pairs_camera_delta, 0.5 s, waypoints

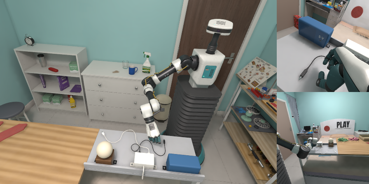R 135 321 986, 30 81 50, 11 49 -86, 11, tips 17 29 107, 18 66 108, 6 43 74, -10 40 66, -21 39 60. Base. Camera 842, 6 -84 -54

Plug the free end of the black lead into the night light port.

position x=+26 y=+11 z=+14 rotation rx=+2.7 ry=-33.2 rz=-18.5 grip=-1 thumb thumb_x=+0 thumb_y=+0 thumb_z=+0 index index_x=+0 index_y=+0 index_z=+0 middle middle_x=+0 middle_y=+0 middle_z=+0 ring ring_x=+0 ring_y=+0 ring_z=+0 little little_x=+0 little_y=+0 little_z=+0
